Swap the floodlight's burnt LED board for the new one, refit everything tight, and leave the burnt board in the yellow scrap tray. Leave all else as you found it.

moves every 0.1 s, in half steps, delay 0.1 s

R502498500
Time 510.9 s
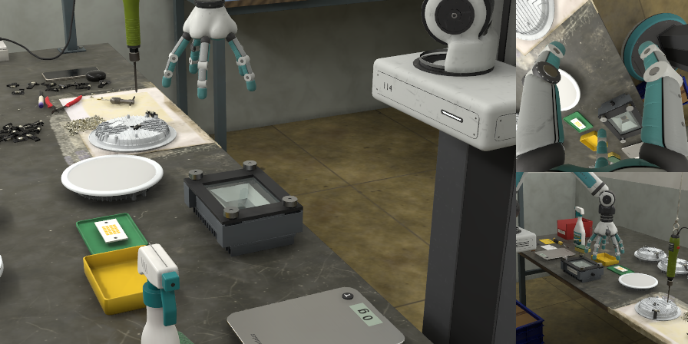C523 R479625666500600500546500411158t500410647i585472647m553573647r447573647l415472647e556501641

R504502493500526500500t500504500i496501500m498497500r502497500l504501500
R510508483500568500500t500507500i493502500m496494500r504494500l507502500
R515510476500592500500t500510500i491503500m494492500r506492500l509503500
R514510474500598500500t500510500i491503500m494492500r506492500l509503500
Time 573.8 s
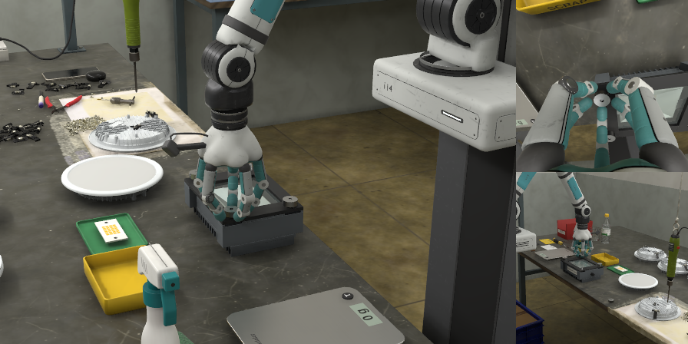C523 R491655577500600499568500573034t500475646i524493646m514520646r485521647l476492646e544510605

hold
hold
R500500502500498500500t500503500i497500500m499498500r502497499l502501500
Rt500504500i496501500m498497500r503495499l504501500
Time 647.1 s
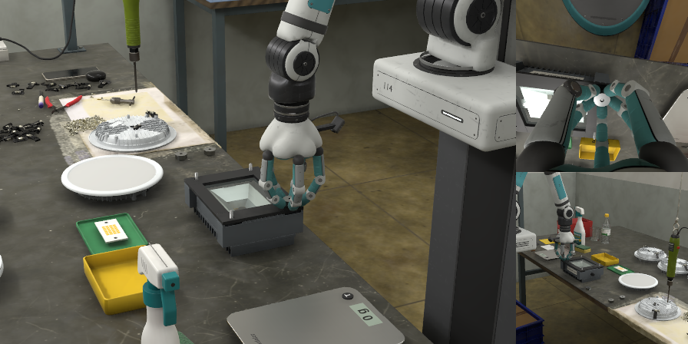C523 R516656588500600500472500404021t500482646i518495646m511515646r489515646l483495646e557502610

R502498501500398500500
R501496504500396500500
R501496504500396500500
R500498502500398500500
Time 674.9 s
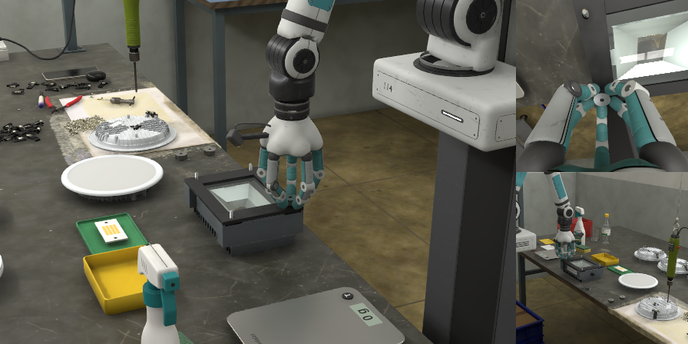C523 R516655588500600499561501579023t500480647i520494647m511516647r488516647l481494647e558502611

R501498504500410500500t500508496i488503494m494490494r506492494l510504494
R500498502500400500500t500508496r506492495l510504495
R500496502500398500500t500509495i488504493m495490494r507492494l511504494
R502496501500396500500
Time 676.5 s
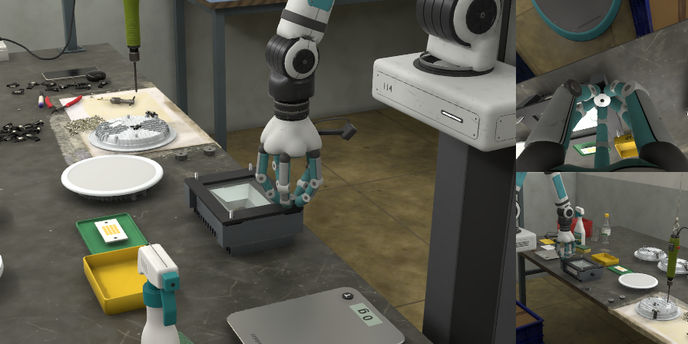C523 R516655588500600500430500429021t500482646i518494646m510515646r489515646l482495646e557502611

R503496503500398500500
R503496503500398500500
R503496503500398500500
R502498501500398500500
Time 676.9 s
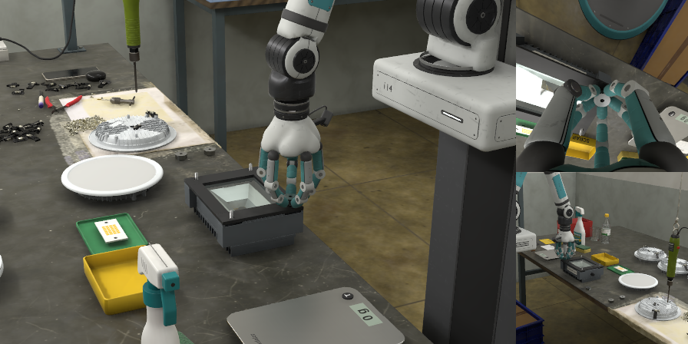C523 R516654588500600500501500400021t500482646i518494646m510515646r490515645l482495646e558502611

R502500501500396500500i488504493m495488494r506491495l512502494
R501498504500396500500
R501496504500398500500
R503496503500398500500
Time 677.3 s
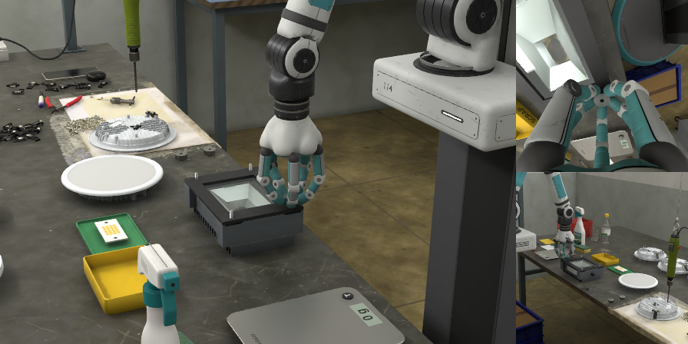C523 R516654588500600500571500430020t500482646i517494646m510515646r489515646l482494646e558502611

R503496503500398500500
R500496502500400500500
R500496502498428500500
R500496502498470500500
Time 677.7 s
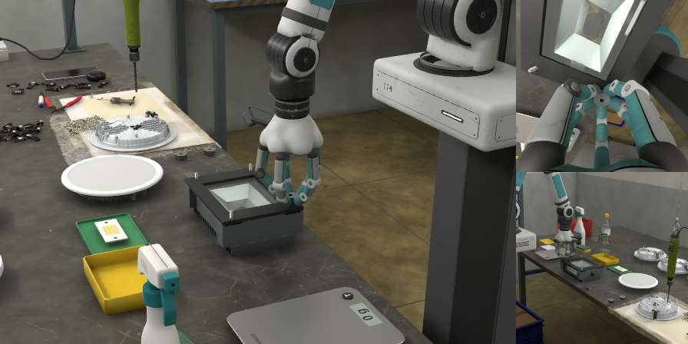C523 R516654588500600500600500496020t500482646i518494646m510515646r489514646l483494646e558501611

R501498504500494500500
hold
R500498502
R500490502i488505494m496488494r505492496
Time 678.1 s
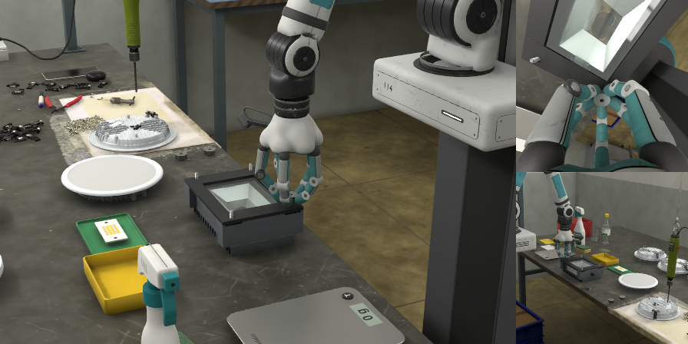C523 R516654588500600500600500503020t500482646i518494646m510515646r489514646l483494646e558501611

R501478504
R497474511500510500500
R490478519500526500500
R478484536500544500500
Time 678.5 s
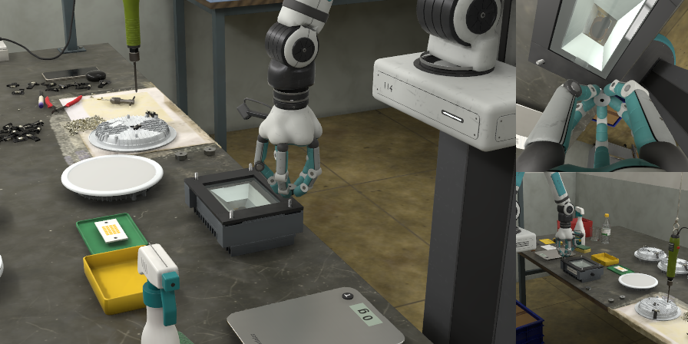C523 R516650589500600500600500500020t500482646i518494646m511515646r489514646l483494646e561500613

R466488554500560500500
R453492571500576500500
R444496583500590500500
R442498590500596500500
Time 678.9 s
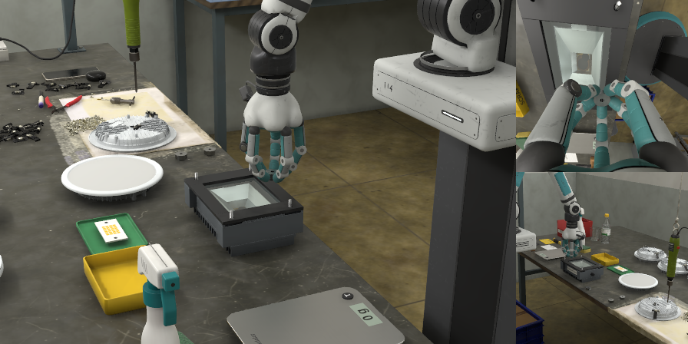C523 R509648600500600500590500457020t500482646i518494646m511514646r489514646l483494646e560499618

R440498591502598500500
R440500593502600500500i487506492m495488493l511503494
R440500593502600500500
R442500590502600501500
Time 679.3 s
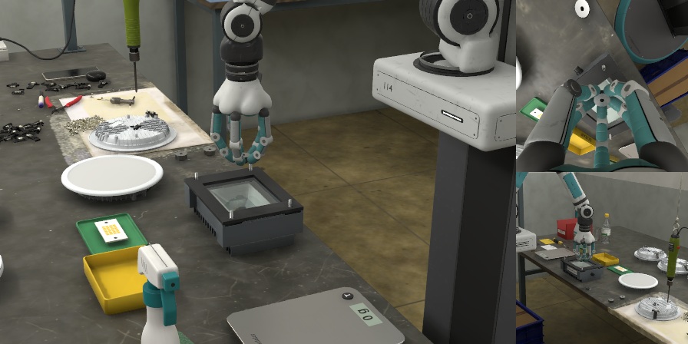C523 R495648619501600499537499407020t500482646i518494646m511515646r489514646l483494646e553502626

R443500588502598501500
R447512581500594500500
R455532569500588500500
R467554551502584500500
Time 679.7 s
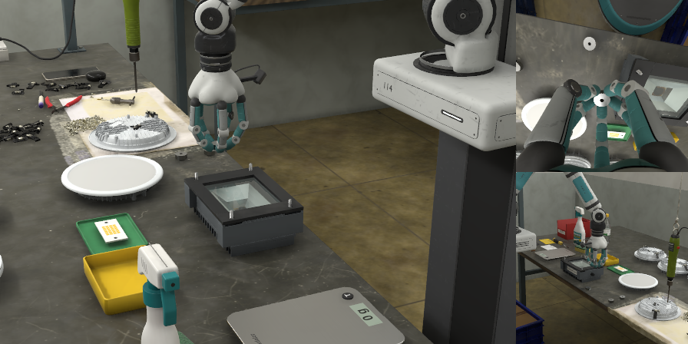C523 R481650640501600499456499410020t500482646i518494646m511514646r489514646l483494646e545506634

R479572532502582501500
R490574517502574501500
R498566507500562500500
R500548502500540500500
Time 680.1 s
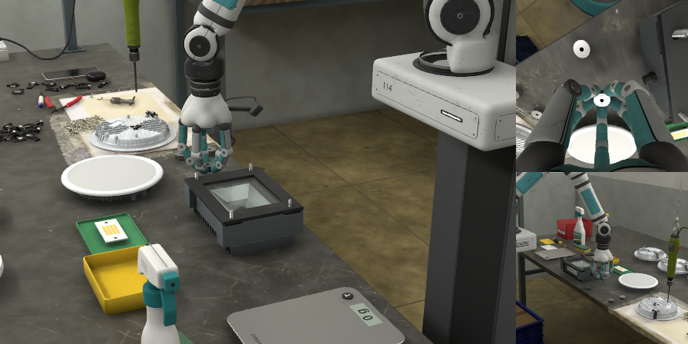C523 R477664646500600500417500444020t500482646i518494646m511514646r489514646l483494646e532516638

R502534501500516502500
R502522500
R504516499
R502508500
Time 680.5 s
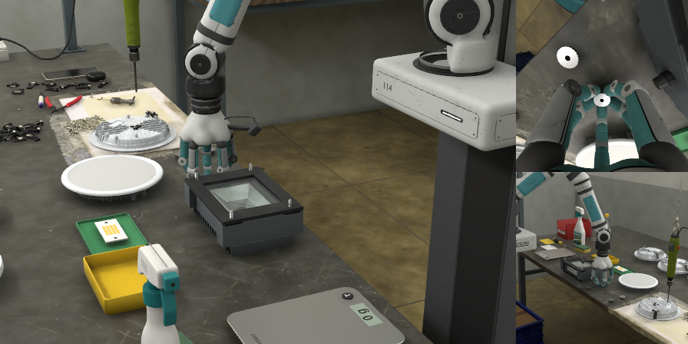C523 R477673647500600499408500461020t500482646i518494646m511514646r489514646l483494646e527521639

hold
hold
Rt500506497i492503496m497492496r503495497l507502496
Rt500501499i498501499m499498499r501499499l502501499
Rt500499500i501500500m500501500r500501500l499500500
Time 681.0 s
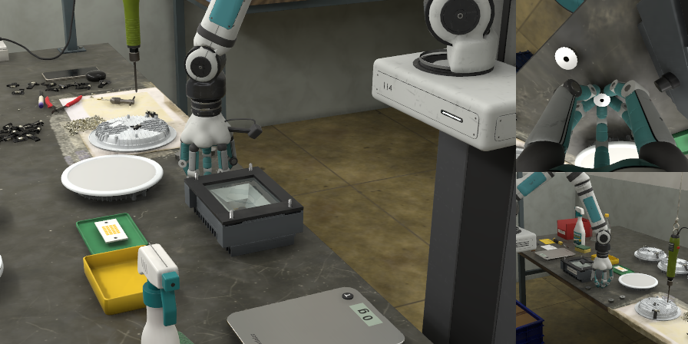C523 R477674647500600500408500460020t500481646i518494646m511515646r489514646l482494646e526522639

Rr500501500
Rt500499500m501500500r499501500l499500500
Ri501500500m501500500l499499500
Rt500496500i503499500m503503500r497503500l497499500
Rt500493500i508497500m506507500r495507500l493497500
Rt500492500i508497500m505507500r495507500l492497500
hold
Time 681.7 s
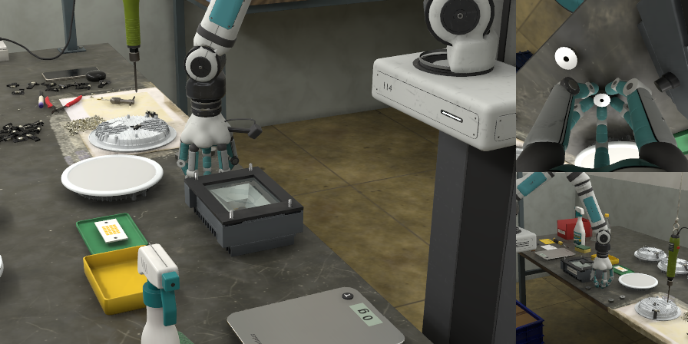C523 R477674647500600500408500460031t500476646i522493646m514519646r486518646l478493646e526522639

Rm502503501l496499501
Rr499502501
R502494500
R502478500
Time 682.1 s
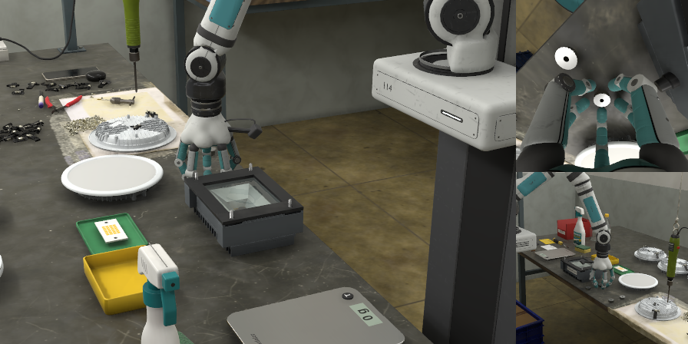C523 R477674647500600500408500460043t500471646i528491646m517524647r483523646l472491646e526522639

R500458500
R500442502
R504432499500510500500
R506422492500540500500
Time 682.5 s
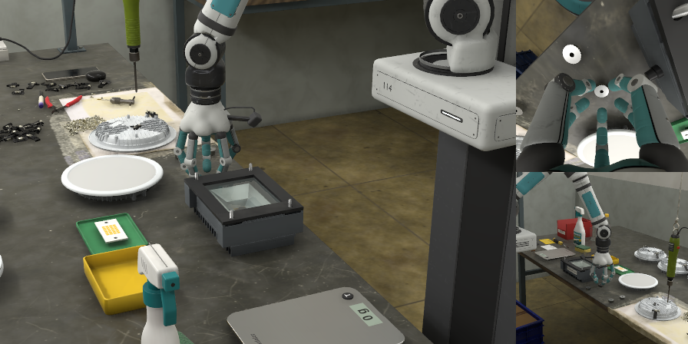C523 R477668647500600500408500460043t500471646i528491646m518524647r482524647l472491647e531517639

R508422482500564498500
R515438468500566498500
R520458454500564500500
R526478438500568500500
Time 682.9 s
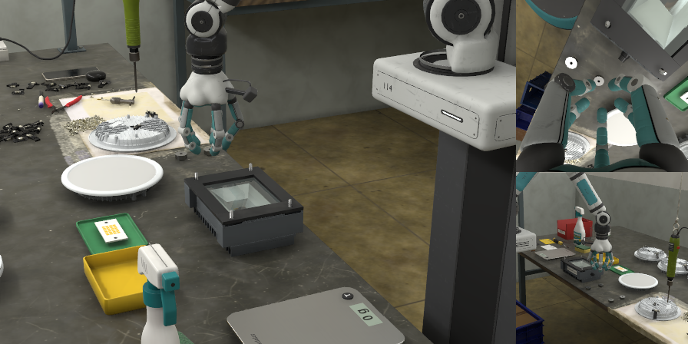C523 R478650643500600500400500498043t500471646i528491646m518524647r482524647l472491647e542508635

R532494427500572500500
R534500420500576500500
R533498422498576500500
R531498431498568499500
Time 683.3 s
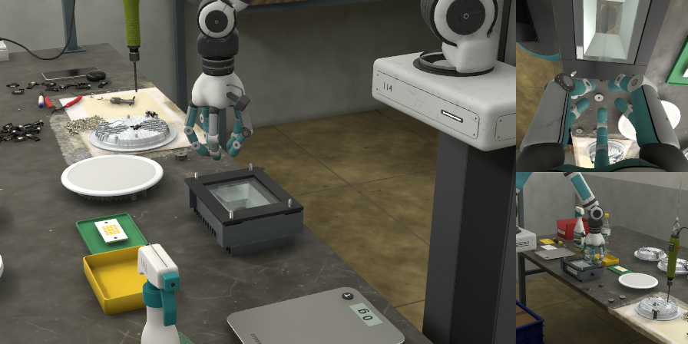C523 R485648627500600501413499550043t500471646i528491646m518524647r482524647l472491647e547505628

R527500440498560499500
R523504449498552500500
R519504460500542500500
R514506472500532500500
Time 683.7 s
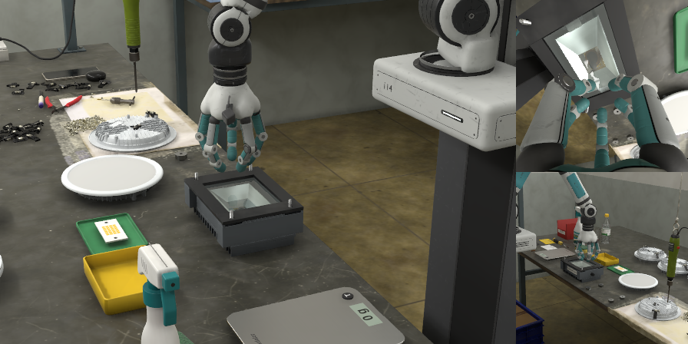C523 R490648613500600500445500583043t500471646i528491646m518524647r482524647l472491647e550503623

R510508481498522500500
R506504490498510500500
hold
hold
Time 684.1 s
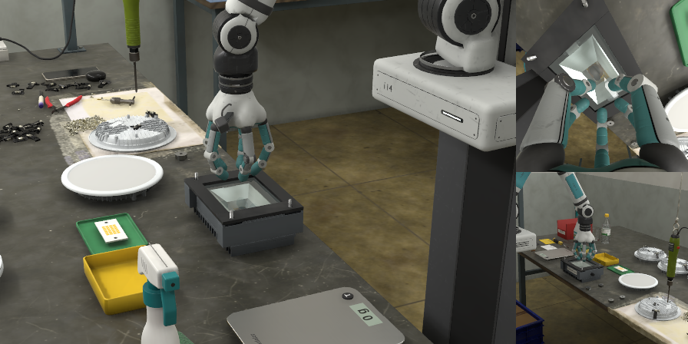C523 R492650608500600500460500592043t500471646i528491646m518524647r482524647l472491647e550504621

Rt500494501i505499501m503505500r496505500l494498500
Rt500469501i517495501m510514501r490514501l483495501
Rt500458502i525492504m515521504r485521504l475492504
Rt500458498i525492503m516521503r484521503l475492503
Rt500459490i525492500m516522500r484522500l475492500
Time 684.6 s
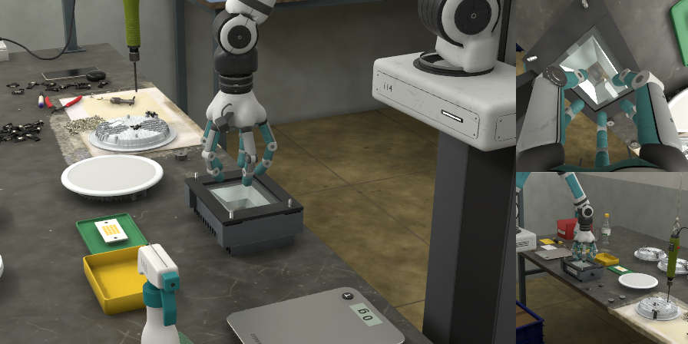C523 R492650608500600500460500592069t500452648i537488647m523532648r477532648l462488648e550504621

Rt500467489i526492497m516522497r484522497l474492497
Rt500476491i521493497m516522495r484522495l478493497
Rt500486494i515495497m515521492r485522492l484495497
Rt500489495i511496498m515521490r485521490l488496498
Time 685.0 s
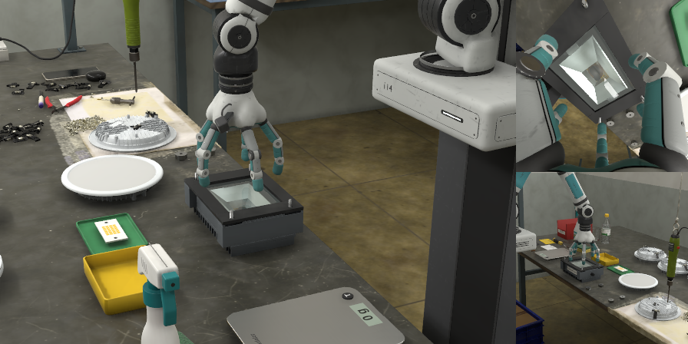C523 R492650608500600500460500592155t500399638i572477648m545562648r454563648l427476648e550504621

Rt500490495i509497499m515520488r485520488l490497498
Rt500491495i507497499m511516490r488516489l492497498
Rt500494495i507498498m508512491r491513490
R502502501t500498498m506509493r494508493
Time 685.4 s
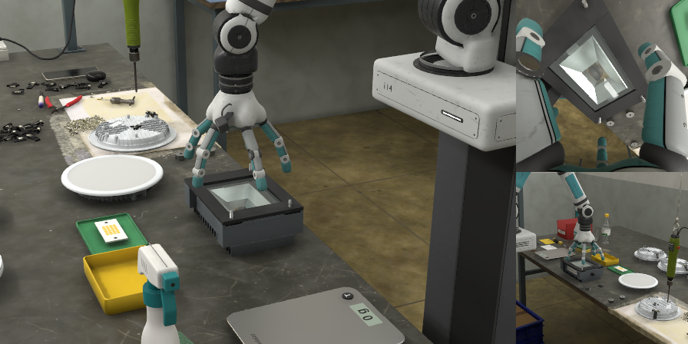C523 R492650608500600500460500592158t500386632i585472646m563586636r437587636l413472646e550504621

R502516501i503499499
R502530500
R500534500
R500532502
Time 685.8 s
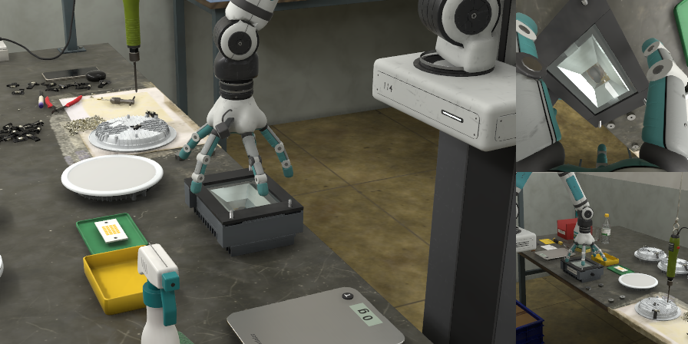C523 R493653608500600500460500592158t500383630i589471644m569595629r431595629l411471645e547505620

R502524501
R502518501500500500500
hold
hold
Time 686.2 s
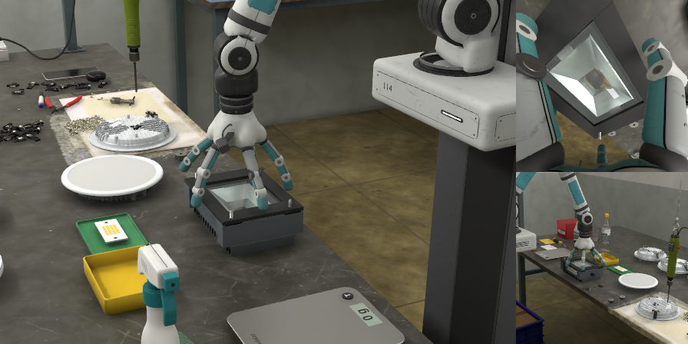C523 R493659608500600500460500592158t500384630i590471645m569595629r431595629l411471645e542508619

hold
hold
Ri492502502l507502501
Ri486505504l514505504
Ri485505504l514505504
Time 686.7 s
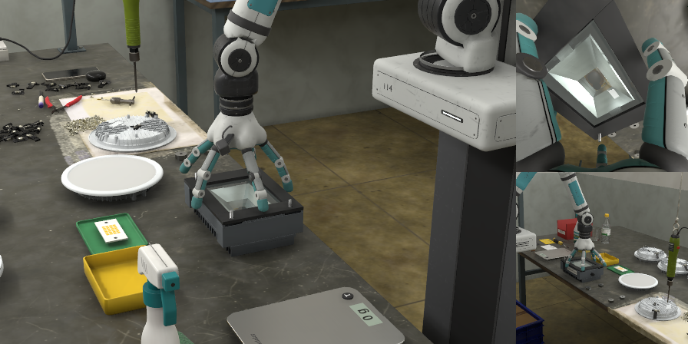C523 R493660608500600500460500592158t500384630i588471645m569595629r431595629l413472646e542509619

Ri482506504l516505503
Ri476507505l521505504
Ri475506505
hold
R500500502i476504504
hold
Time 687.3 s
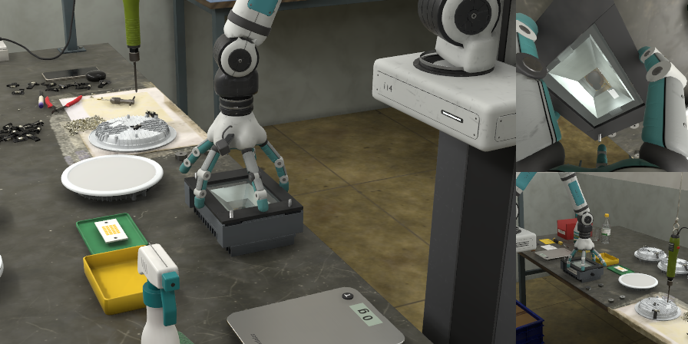C523 R493660608500600500460500592158t500384630i581476647m569595629r431595629l419476647e542509619

hold
R500484502
R500468502
R500452502
R501444504
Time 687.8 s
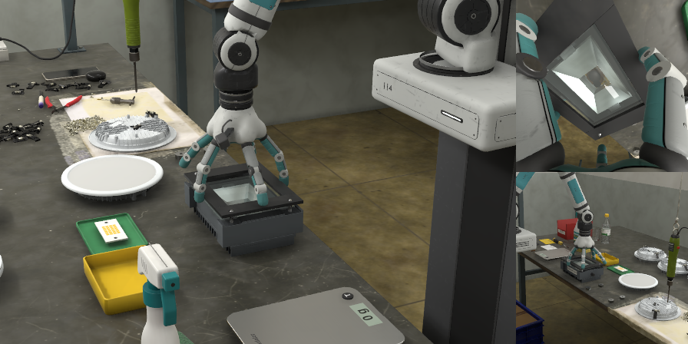C523 R493656608500600500460500592158t500384630i581476647m569595629r431595629l418476647e544507619

R499454515
R494470526
R488482544
R484486561
